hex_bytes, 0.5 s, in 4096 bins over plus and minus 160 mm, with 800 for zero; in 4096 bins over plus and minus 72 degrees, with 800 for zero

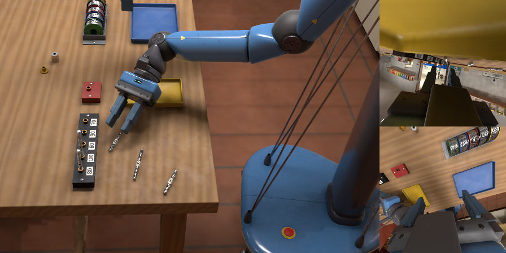R -109 734 1202, 0 100 0, 9 0 100, 94. L -114 882 880, -43 45 -78, 88 0 -48, 32. Camera 925, 4 71 71, 100 -6 0

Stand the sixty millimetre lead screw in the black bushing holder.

80080080080080080000087681C8957FD814805A9A
